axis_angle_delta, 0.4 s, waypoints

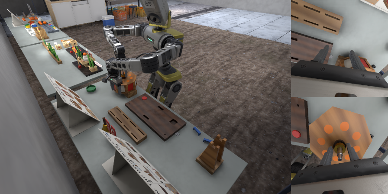R 328 -48 152, -1 0 -100, 65 -76 -1, 44. L 440 130 151, 0 -1 -100, 34 -94 1, 66. Base. Camera 623 1008 800, -33 -70 -63, -90 43 -1

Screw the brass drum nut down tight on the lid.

right position: 0.0 0.0 0.0; rotation: 0.00 -0.01 1.00 17.5; gripper: 2.6
left position: 0.0 0.0 0.0
base: 0.0 0.0 0.0
